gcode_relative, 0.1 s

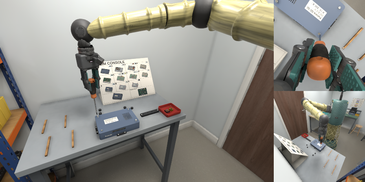R 841 -179 232, 2 -1 -100, 9 100 -1, 30. Base. Camera 329 110 472, 57 -70 -44, -77 -63 1

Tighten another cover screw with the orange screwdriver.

G91 G1 X0.9 Y-0.6 Z-0.3 A0.1 B0.1 C6.2 S21.6
